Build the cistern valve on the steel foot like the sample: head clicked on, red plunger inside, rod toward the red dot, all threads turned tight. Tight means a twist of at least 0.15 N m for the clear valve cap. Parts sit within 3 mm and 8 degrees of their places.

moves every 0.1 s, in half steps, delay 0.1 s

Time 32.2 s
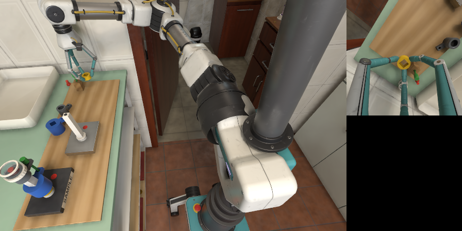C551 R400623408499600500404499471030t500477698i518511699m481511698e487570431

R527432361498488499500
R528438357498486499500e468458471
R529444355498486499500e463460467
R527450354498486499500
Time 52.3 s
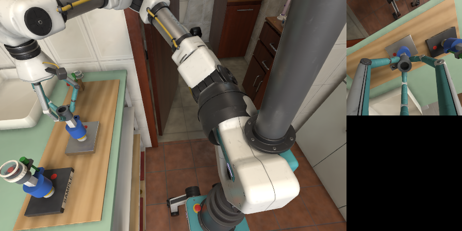C551 R413609340496600497422495437028t500481697i517511698m481511698e473547413

hold
hold
R501520498
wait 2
R501510498
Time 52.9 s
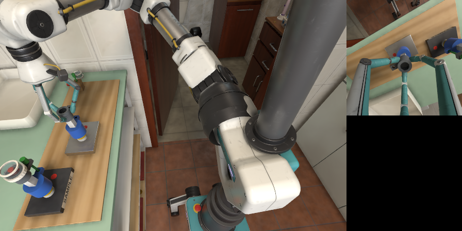C551 R413609340496600497422495438028t500481697i517511698m481512698e473547413

R501502498
R501496498
R503492499
hold
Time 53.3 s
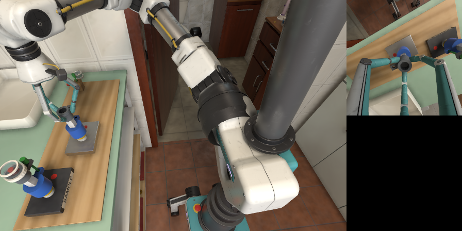C551 R412609340497600497422496437028t500481697i518511698m481511698e473547412

hold
hold
R503496497t500519494i475485490m526485490
R501498496t500499500i500500501m500500501
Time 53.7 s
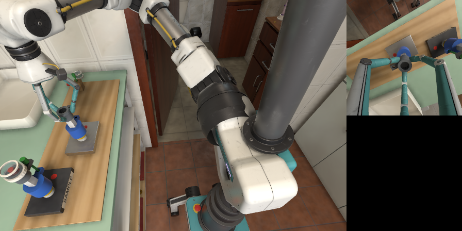C551 R412609340497600497422495438029t500481697i518511698m481512698e473547413

Ri501500500m499500500
Rt500499500i501501500m499501500
Rt500499499i501501499m499501499
Rt500499500i502501500m498501500
R503498499t500494501i505503500m496502500
R503494499t500492502i505502500m496502500
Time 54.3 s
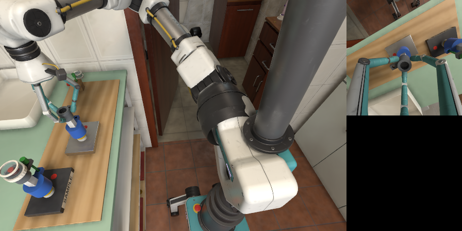C551 R412609340497600497422496437036t500477697i521513699m478513699e473547412

R503472499t500494502i504502501e498502499
R500450500t500501501i498498500m502499500
R485444507t500508501m503498501
R463452518500498500500t500505500i496497500
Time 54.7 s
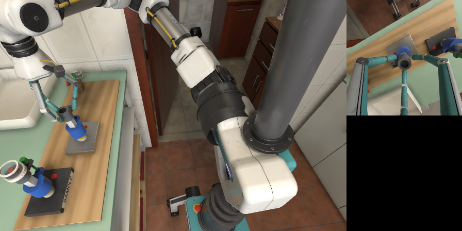C551 R412605341497600497422496437045t500470699i525515699m475515699e473546412

R431476540501496498500t500505500i497498500m503498500
R404498562503494499500t500503500i497498501m504497500
R389518586503492499500t500501500i499500500m501499500e466530489
R385532600502490501500t500509497i489494496m512493496
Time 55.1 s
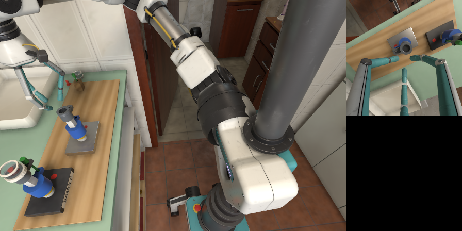C551 R402600346498600497423496436033t500478700i520512699m480512699e470545409

R394542612502488501500t500501500i498499500m502499500
R402548619504486501500t500506498i493496498m507496498
R413552623504486500500t500496501i504502502m496503502
R424556629504486500500t500497501m497502501e471542493
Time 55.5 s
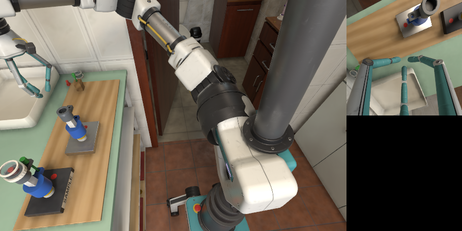C551 R383606365499600497428497431022t500482699i515509698m486508698e465550408

R437560634504486500500e475534493
R445562640504484501500e479532494
R457564642504484501500
R468564642504486501500
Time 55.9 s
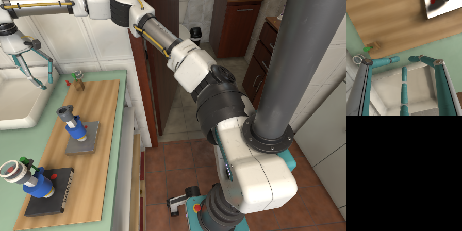C551 R369619392500600499435499424028t500479699i518510699m483510699e460557406

R481568640504488501500
R492568634502492501500
R502562610502494501500
R506550579e481528493
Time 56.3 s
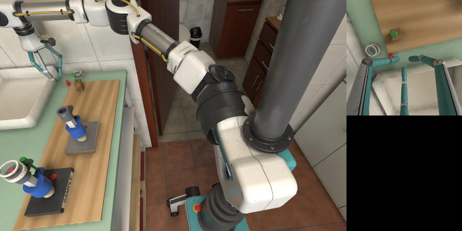C551 R365631416500600499440500420028t500479699i518510699m483510699e457564407

R505530543e488514491
R506512517
hold
hold
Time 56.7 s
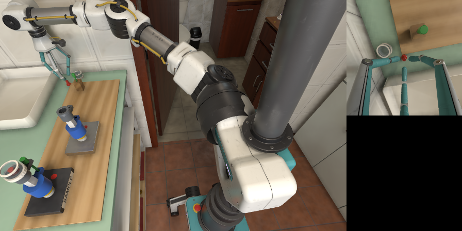C551 R365637424500600500441500419028t500479699i518510699m483510699e457565407

hold
hold
hold
R503498497500520500500
R503500497500540500500
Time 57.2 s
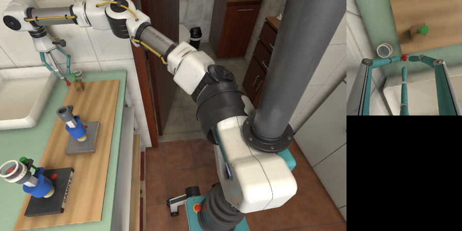C551 R365637425500600500441500419028t500479699i518510699m483510699e457565407

R503506497502566501500
R503516497502580501500t500503500i498499500m502499500
R503530497500568500500t500503499i497498499m502498499
R503540497499544502500t500507498i492495498m508495498
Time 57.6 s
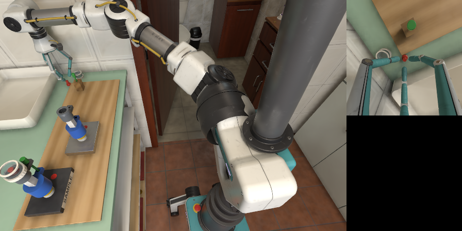C551 R365638425500600501418501442027t500480699i517510699m483510699e457565406

R505532498t500504500i497498500m503498500
Ri498499501m502499501
R505500498500502500500t500502501i499499501m501499501
Rt500504501i497498501m503498501
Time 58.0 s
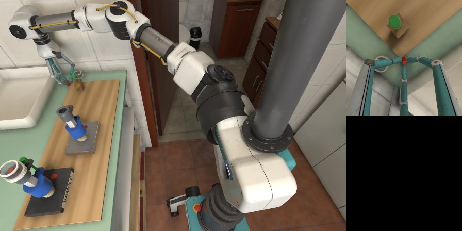C551 R365644425500600500409500459016t500486699i512507699m488507699e457567407

Rt500504500i496498500m504498500
Rt500505500i496498500m504498500
Rt500503499i496498499m503498499
Rt500508497i490494496m510494496
Rt500512495i484491493m516491493
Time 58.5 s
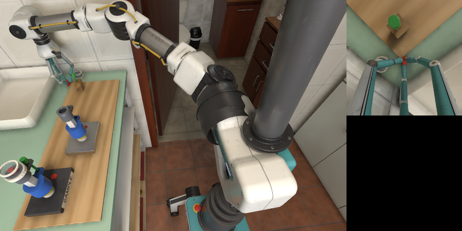C551 R365644425500600500409500460009t500490700i510506700m490506700e457567407

Rt500513495i482490492m518490492
hold
hold
hold
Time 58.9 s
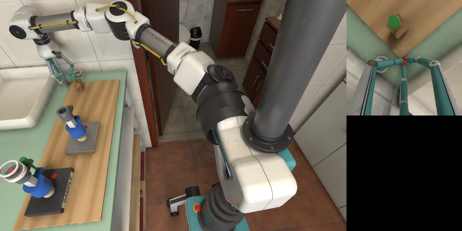C551 R365644425500600500409500459007t500491699i509505699m491505699e457567407

hold
R505496498
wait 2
R505474498
R505452493
R503438480
R502440460
R503440429500498500500
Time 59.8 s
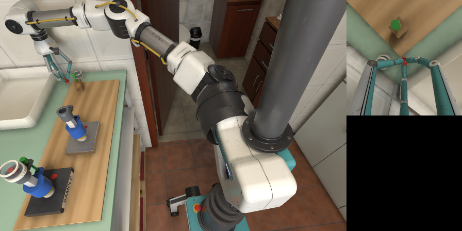C551 R365638424500600500409500459007t500491699i509505699m491505699e457564406

R506436400500496500500
R512430376500492500500
R520426367500490500500
R530426364497488501500
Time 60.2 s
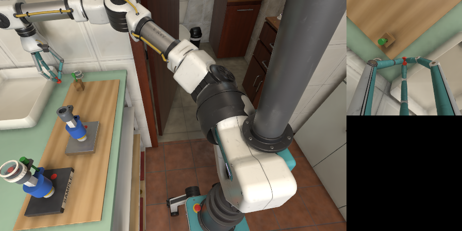C551 R365628409500600500409500457007t500491699i509505699m491505699e459558405

R540426365497486501500
R549426369497486501500t500511496i482490492m518491492
R557428370498486499500e517466494
R566430375498486499500e518468496
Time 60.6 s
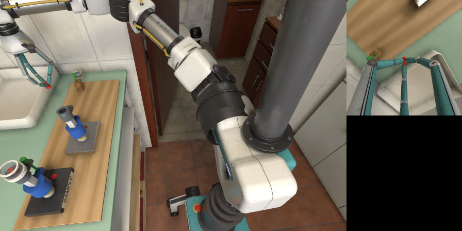C551 R371616386499600500413499450007t500491699i509505699m491505699e463549404

R575432379498486499500e522470500
R584432384498486499500
R593436388498486499500
R602442393498486499500
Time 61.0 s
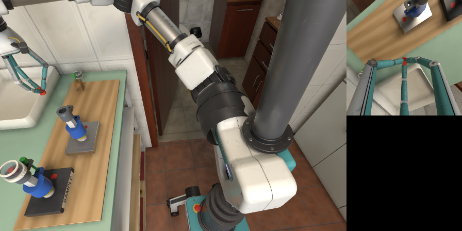C551 R383604365499600499418499443007t500491699i509505699m491505699e467543404

R610448400498488499500
R611460414498490499500
R607474427e530486516
R584496448
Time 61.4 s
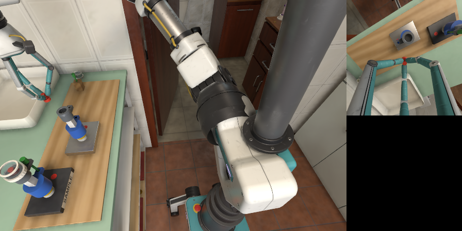C551 R401595347498600499422498437007t500491699i509505699m491505699e473536405

R557512468498498499500
R530514483
hold
hold
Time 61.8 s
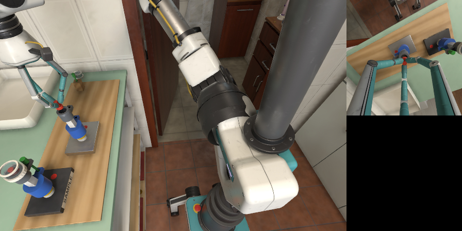C551 R412596340498600498423498436007t500491699i509505699m491505699e477535407

hold
R503498499
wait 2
R503498499
R501500498
hold
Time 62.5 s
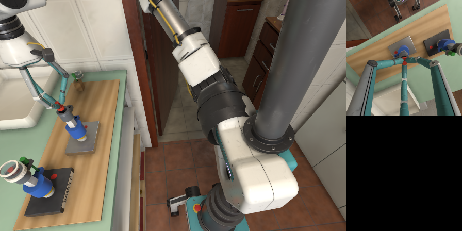C551 R413596340499600498423498436007t500491699i509505699m491505699e477535407

Rt500510496i481490491m518492492
hold
R503496499
hold
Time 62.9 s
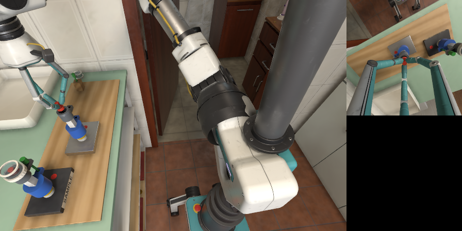C551 R412596340499600498423498436007t500491699i509505699m491505699e476536407

R503498499
R504502501
R504506501
R504512501
R503516499
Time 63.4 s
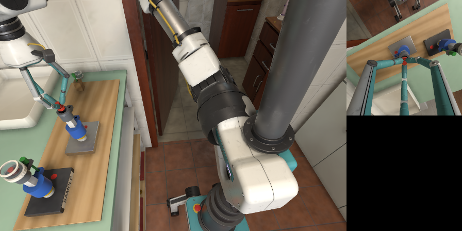C551 R412597341499600498423498436007t500491699i509505699m491505699e477536407

R503518499
R503516499
R503514499
R503508497
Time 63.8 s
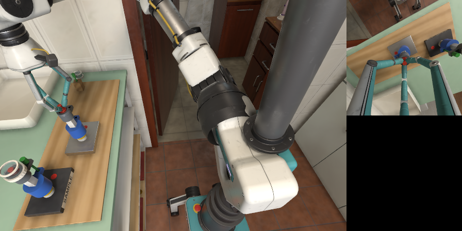C551 R412600341499600498423498436007t500491699i509505699m491505699e476537408

hold
hold
hold
R501500498t500508498i486493494m514494495
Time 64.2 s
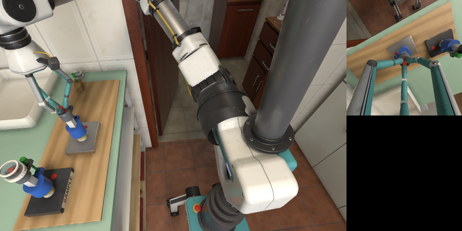C551 R413601341499600498423498436007t500491699i509505699m491505699e476537408

Rt500503499i495498498m505498498
Rt500499500i501500500m499500500
Rt500499500i501500500m499501500
Rt500498500i501501500m499501500
